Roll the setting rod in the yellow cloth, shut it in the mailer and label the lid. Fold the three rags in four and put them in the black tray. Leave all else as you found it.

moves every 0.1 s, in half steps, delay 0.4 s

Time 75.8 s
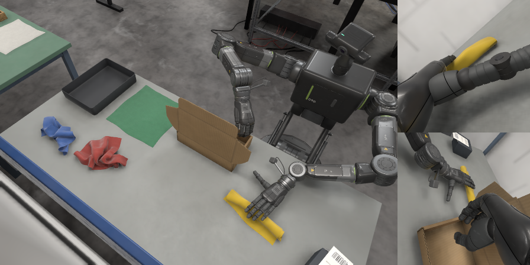C553 R554720417500600500519500402025t515527624i521567625m504567625r487567621l472569609e535687515 L569768351462587468567550555096t622498532i525360602m504356611r484362605l462378587e679715368

L486512483
L486512483
L487514485
L487514485
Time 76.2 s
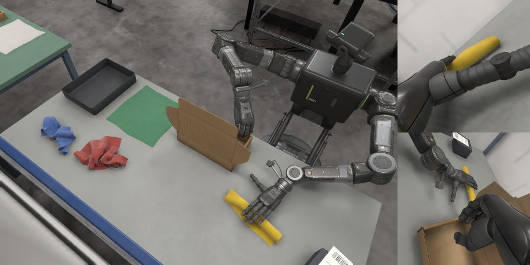C553 R554720417500600500519500402025t515527624i521567625m504567625r487567621l472569609e535687515 L565768347462587468567550554096t622498532i526361603m504356611r484362605l462378587e676715370

L487512485
L488508486
L487508485
L486510483
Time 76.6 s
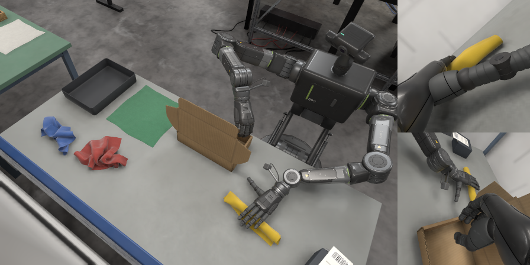C553 R554720417500600500519500402025t515527624i521567625m504567625r487567621l472569609e535687515 L561769343462587468568549555096t622498532i526361603m504356611r484362605l462378587e673715371

L486512483
L487512485
L491512486
L494512490
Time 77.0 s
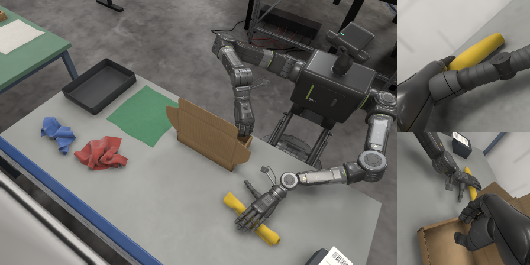C553 R554720417500600500519500402025t515527624i521567625m504567625r487567621l472569609e535687515 L558769340463587468568549555096t622498532i526363604m504356611r484362605l462378587e669716373

hold
hold
hold
L504504502e497498500
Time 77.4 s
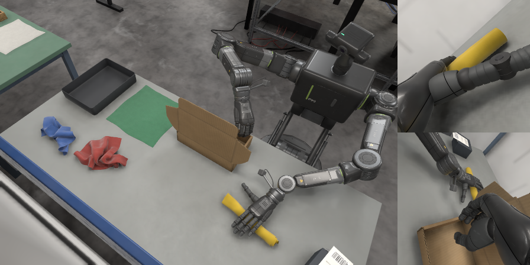C553 R554720417500600500519500402025t515527624i521567625m504567625r487567621l472569609e535687515 L555769337463587468568549555096t622498532i526363604m504356611r484362605l462378587e666717375

L504498502e497492500
L504488502
L504474502
L504460502506498498500
